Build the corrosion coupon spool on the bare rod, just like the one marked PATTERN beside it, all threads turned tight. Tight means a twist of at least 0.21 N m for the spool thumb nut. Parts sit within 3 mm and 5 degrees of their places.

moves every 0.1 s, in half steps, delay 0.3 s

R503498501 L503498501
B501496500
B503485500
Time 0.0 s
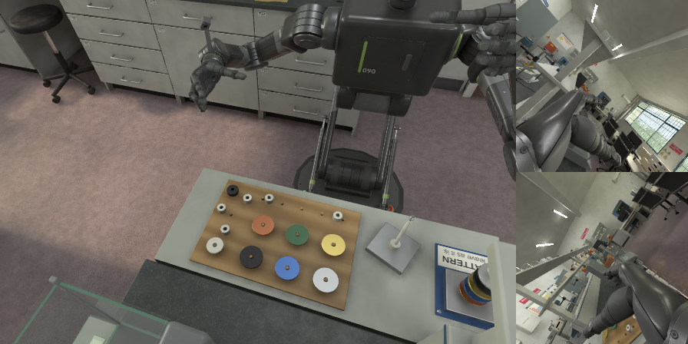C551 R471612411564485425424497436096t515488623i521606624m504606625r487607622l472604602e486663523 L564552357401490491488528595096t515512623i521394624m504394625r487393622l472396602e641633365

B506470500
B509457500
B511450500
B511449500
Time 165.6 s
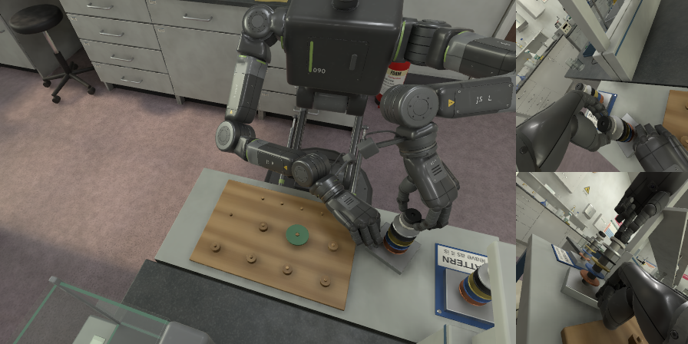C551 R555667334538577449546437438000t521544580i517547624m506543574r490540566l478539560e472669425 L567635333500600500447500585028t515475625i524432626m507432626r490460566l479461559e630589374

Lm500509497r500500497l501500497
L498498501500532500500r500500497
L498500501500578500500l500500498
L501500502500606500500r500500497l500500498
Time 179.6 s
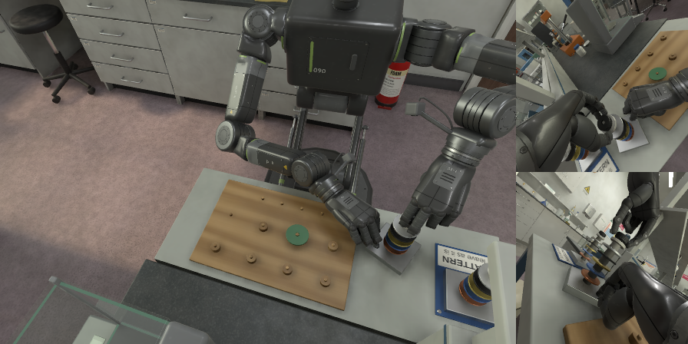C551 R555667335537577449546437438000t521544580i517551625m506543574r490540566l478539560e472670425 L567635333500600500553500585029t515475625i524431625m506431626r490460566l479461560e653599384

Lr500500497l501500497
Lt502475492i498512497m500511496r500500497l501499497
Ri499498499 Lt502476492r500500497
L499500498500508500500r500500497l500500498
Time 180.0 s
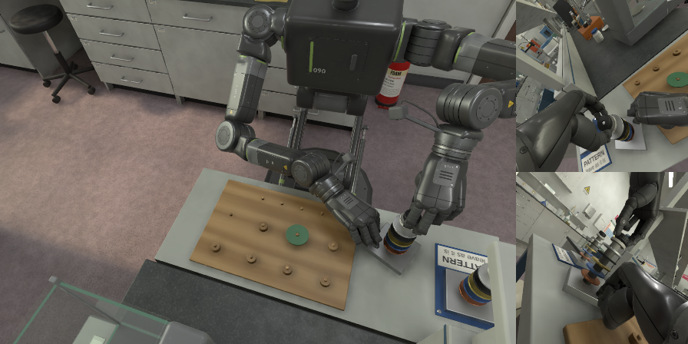C551 R555667335537577449546437438000t521544580i517551625m506543574r490540566l478539560e472670425 L567635333500600500537500593024t515472624i524433625m506433624r490460563l479461557e650597382

L499500498500518500500i499512497r500499497l500500498e509498507
L499500498500526500500
L499500498500530500500
L497500499500530500500r499499498l500499499
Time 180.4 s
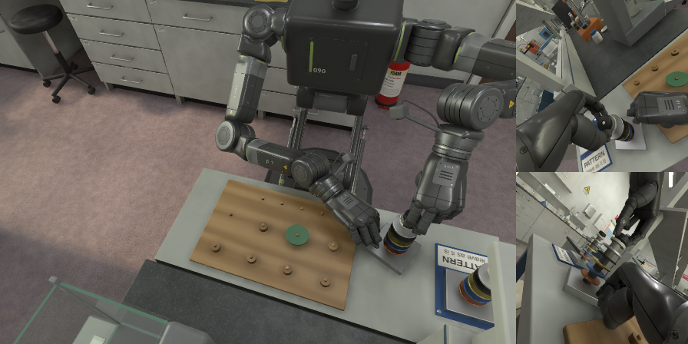C551 R555667335537577449546437438000t521544580i517551625m506543574r490540566l478539560e472670425 L567635333500600500540500592024t516472624i523433625m506433624r490460559l479460554e650597382

L497500499500530500500
L496500500500530500500t497475491m500509497l500499499
L496500500500530500500
L496500500500528500500t496475491r500498499l500499499
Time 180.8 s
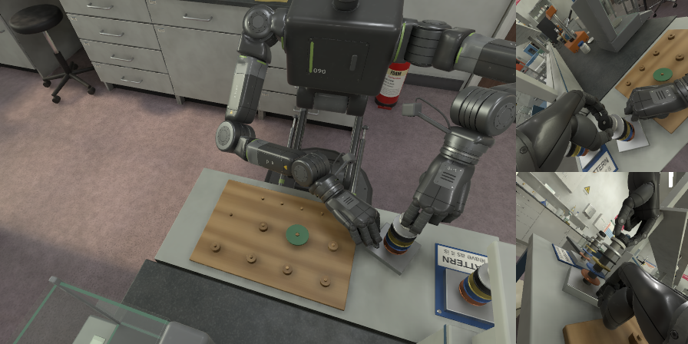C551 R555667335537577449546437438000t521544580i517551625m506543574r490540566l478539560e472670425 L567635333500600500557500582024t519472624i524432625m506434624r490459557l479460552e653598384

L496500501500524500500
L494500502502520499500
L494500502503520501500
L495500504500520500500t495476492i499514496
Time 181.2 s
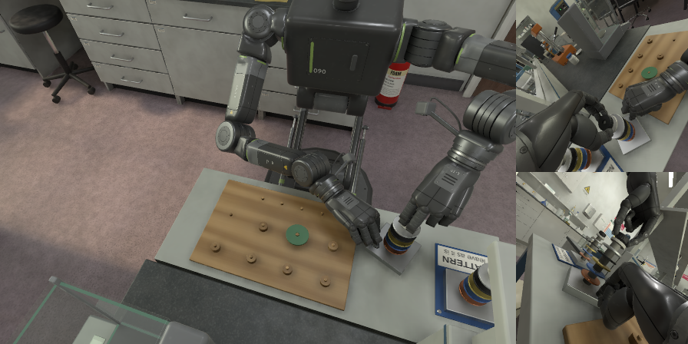C551 R555667335537577449546437438000t521544580i517550625m506543574r490540566l478539560e472670425 L568635333500600499572500569023t519472624i523432625m506435624r490458556l478458551e654600384

L494500502500518500500
L494500502500518500500
Ri499499499 L496500501502520499500t494476491
L496500501502520499500
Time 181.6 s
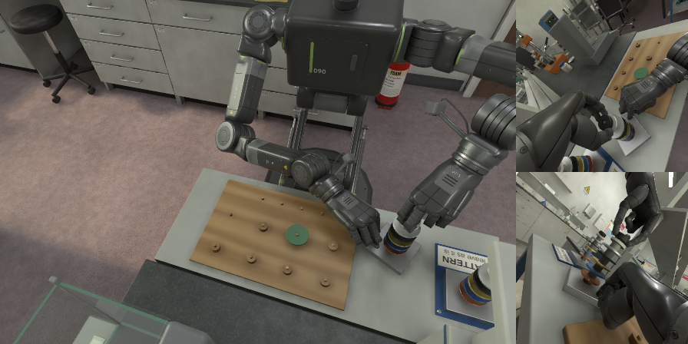C551 R555667335537577449546437438000t521544580i517550625m506543574r490540566l478539560e472670425 L568635333500600499580500560023t519471624i524432625m505435624r490457556l478458551e654601384

L494500502500520500500e494498496
L495500504500520500500t493476491m501507498
L497500503500520500500
L496500501502526499500
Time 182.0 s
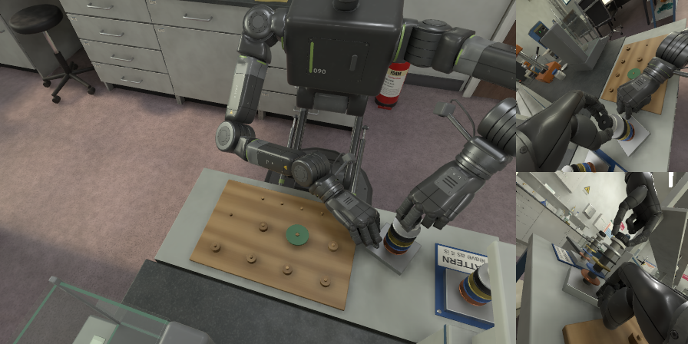C551 R555667335537577449546437438000t521544580i517550625m506543574r490540566l478539560e472670425 L567635333500600500587500549022t519471624i524432625m505435624r490457556l478458551e653602384

L496500501502540499500
L496500501500542500500t493477491m501508497
L495500504500534500500
L495500504502526499500
